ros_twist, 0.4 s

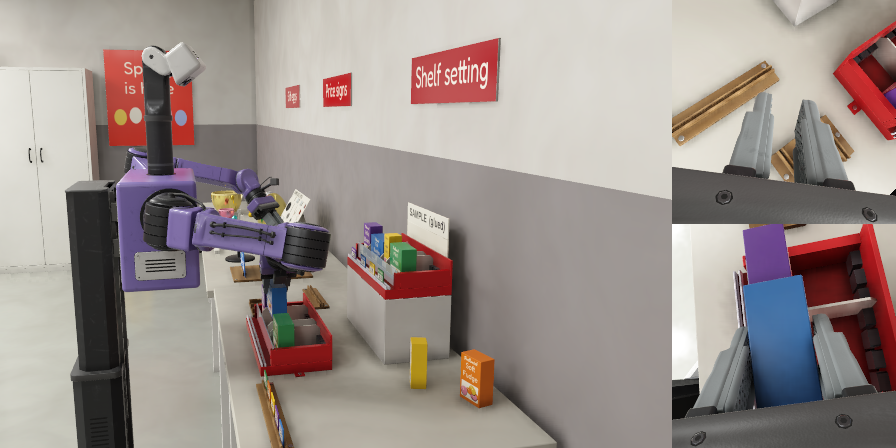R 336 96 153, 0 65 -76, 100 0 0, 44. L 402 432 249, 49 -50 -71, -71 -70 0, 20. Base. Camera 104 -1560 628, 23 96 -18, 97 -24 0

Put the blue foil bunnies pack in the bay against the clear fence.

right_twist: {linear: {x: -0.003, y: 0.000, z: -0.081}, angular: {x: 0.00, y: 0.00, z: 0.00}}
right_gripper: {position: 0.038}
left_twist: {linear: {x: 0.000, y: 0.000, z: 0.000}, angular: {x: 0.00, y: 0.00, z: 0.00}}
left_gripper: {position: 0.020}
cmd_vel: {linear: {x: 0.000, y: 0.000}, angular: {z: 0.000}}
